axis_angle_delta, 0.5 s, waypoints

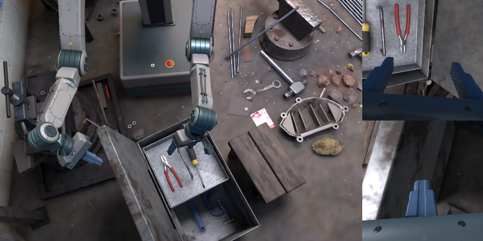R 773 -214 645, 25 59 -77, 64 -69 -32, 0. L 732 72 571, 21 -41 -89, 30 -84 46, 81. Camera 1026 92 1703, -34 -1 -94, 7 100 -3

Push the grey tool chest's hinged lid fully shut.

right position: -2.2 5.8 1.1; rotation: -0.08 -0.23 0.97 0.5
left position: 5.0 -8.2 10.6; rotation: -0.95 0.29 0.11 1.3
